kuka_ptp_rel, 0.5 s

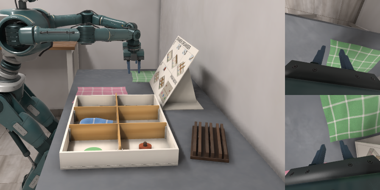R joints 91 2 -98 46 -79 78 -46, 600 -5 864, 4 14 -99, 100 -3 3, 43. L joints 95 31 -106 59 -73 77 -66, 603 230 863, 2 -13 -99, 100 -2 2, 43. Torso joints 316. Base. Camera 479 -1769 1321, 9 94 -32, 100 -9 2

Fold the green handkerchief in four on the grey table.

R: PTP_REL {A1 -3.97, A2 -2.42, A3 -1.07, A4 -3.60, A5 -1.35, A6 -3.20, A7 -1.22}
L: PTP_REL {A1 -4.17, A2 -0.65, A3 -0.46, A4 -0.69, A5 -1.40, A6 -4.02, A7 -0.22}
